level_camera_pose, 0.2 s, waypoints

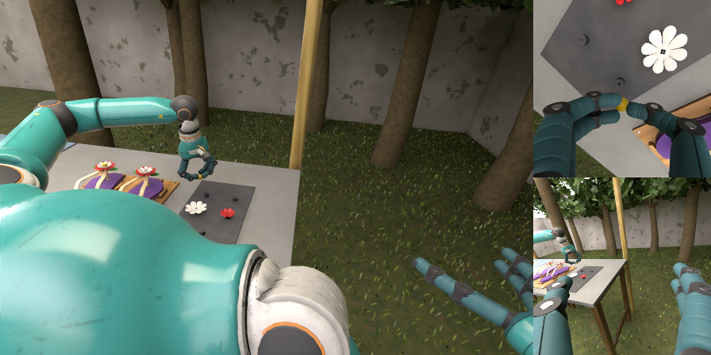R 301 295 289, -20 7 98, 98 8 19, 126, tips 0 -75 146, 12 74 147, -12 74 147. L -185 470 793, 8 98 17, -78 17 -60, 5, tips 0 13 130, 12 -9 131, -12 -10 131. Base. Camera 551, 3 50 86, 100 -6 0
R575574322480507598598508519126t500500500i500500500m500500500 L454618448508598517422517440005t500500500i500500500m500500500 B500500500

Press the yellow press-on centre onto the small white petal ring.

L447614449512596527436528428000t500497498i500502499m500502498
